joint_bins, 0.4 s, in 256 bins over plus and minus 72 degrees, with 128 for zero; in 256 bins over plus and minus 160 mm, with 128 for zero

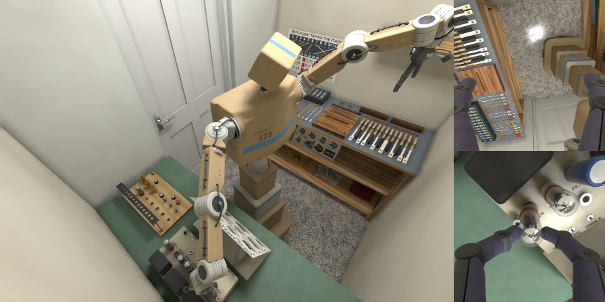R joints 77 45 -129 21 -60 39 -67, 376 -625 166, -3 1 -100, -84 54 3, 21, tips 0 -17 145, 0 20 146. L joints 148 2 146 45 -45 113 -163, 389 436 696, 0 0 -100, 0 -100 0, 126, tips 0 75 146, 0 -74 147. Torso joints 676. Base. Camera 601 -614 1227, -56 37 -74, 61 79 -7

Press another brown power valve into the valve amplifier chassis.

122 124 118 124 141 138 139 13 128 128 128 128 128 128 128 128 128 127 128 128 128 255 128 128 128 128 128 128 128 128 128 128
